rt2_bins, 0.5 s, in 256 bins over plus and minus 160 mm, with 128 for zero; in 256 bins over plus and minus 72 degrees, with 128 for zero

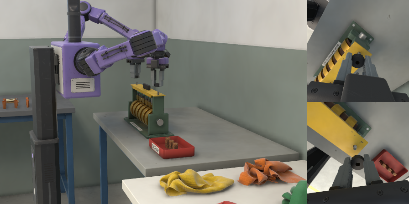R 396 -194 1081, 0 0 -100, 73 -69 0, 27. L 425 205 1075, -2 0 -100, 91 41 -1, 27. Base. Camera -384 -2103 1356, 36 92 -17, 93 -37 0

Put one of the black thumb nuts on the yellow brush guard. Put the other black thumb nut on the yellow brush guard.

0 134 137 113 128 128 163 208 130 126 119 128 127 135 210 128 128 128
